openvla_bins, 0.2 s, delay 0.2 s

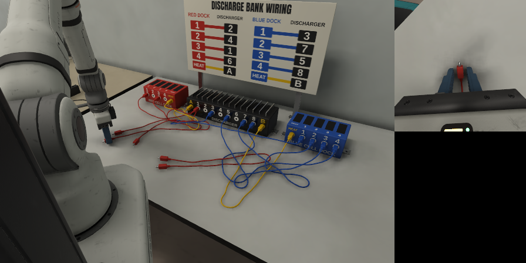R -326 23 962, 4 83 55, -43 -48 76, 26. Base. Camera 1316, -4 -83 -56

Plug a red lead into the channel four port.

128 128 128 128 128 128 0 128 128 128
